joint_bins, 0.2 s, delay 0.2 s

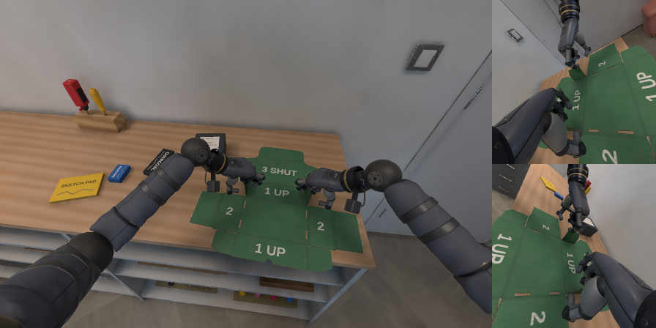R joints 42 36 -46 94 70 -60 -26, 558 -105 75, 6 10 -99, 47 88 12, 28, tips 16 17 107, 16 77 108, 6 43 74, -10 40 66, -21 39 60. L joints 35 27 -34 94 62 -69 -30, 558 93 75, 7 -10 -99, -46 88 -12, 28, tips 16 -17 107, 16 -77 108, 6 -44 74, -10 -40 66, -21 -39 60. Torso joints 758. Base. Camera 130 15 622, 70 13 -71, 18 -98 0

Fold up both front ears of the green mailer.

115 142 130 140 148 122 95 75 128 128 128 128 128 128 128 128 128 128 128 128 128 128 128 114 142 130 139 149 122 98 75 128 128 128 128 128 128 128 128 128 128 128 128 128 128 128 128 128 128 128
